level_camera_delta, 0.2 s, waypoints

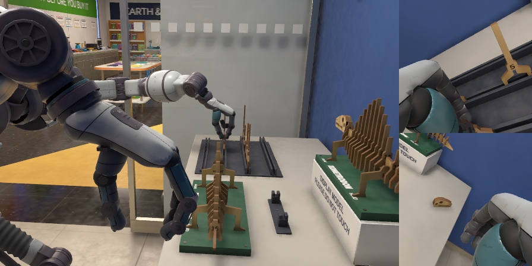R -73 241 404, 0 100 -1, 100 0 -7, 50, tips 22 23 153, 30 93 155, 6 94 154. L 114 403 1377, 6 100 0, -99 6 -14, 0, tips 21 -46 153, 25 -68 155, 9 -54 90. Base. Camera 489, 0 28 96, 100 -1 0

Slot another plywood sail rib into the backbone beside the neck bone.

R500500500t500500500i500500500m500500500 L500498500t501492498i501508498m500500496 B500500500
